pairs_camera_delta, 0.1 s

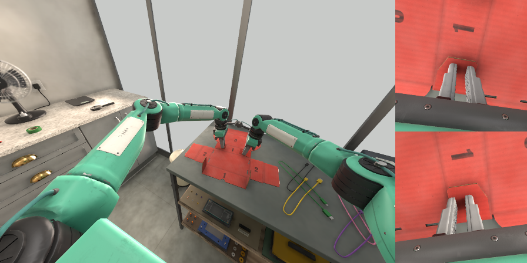R 270 116 755, -18 77 61, 39 -52 76, 14. L 153 81 800, 17 85 49, -40 52 -76, 14. Base. Camera 546, 0 -82 -57

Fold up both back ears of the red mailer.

R: position x=-2 y=-33 z=-19 rotation rx=-0.1 ry=+0.7 rz=-0.1 | L: position x=+2 y=-39 z=-32 rotation rx=+0.4 ry=-0.6 rz=+0.8 | base forward=+0 left=+0 turn_left=+0.0
